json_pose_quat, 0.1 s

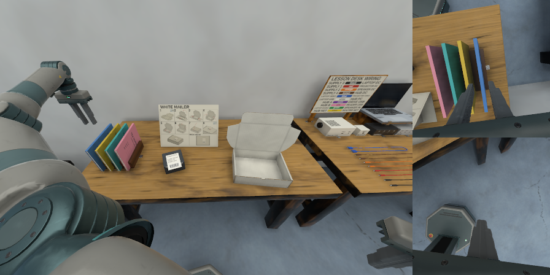R 426 -297 218, 0 0 -100, 1 -100 0, 0. L 312 920 291, 0 0 -100, -56 83 0, 34. Base. Head 33 40. Camera 125 48 708, 64 41 -65, 54 -84 0
{"right": {"position": [0.426, -0.297, 0.218], "rotation": [0.002, 1.000, 0.004, -0.001], "gripper": 0.000}, "left": {"position": [0.312, 0.920, 0.291], "rotation": [0.000, 0.294, -0.956, -0.001], "gripper": 0.034}, "base": [0.000, 0.000, 0.000], "head": [0.569, 0.699]}

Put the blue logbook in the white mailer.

{"left": {"position": [0.313, 0.921, 0.263], "rotation": [0.001, 0.294, -0.956, -0.002]}}
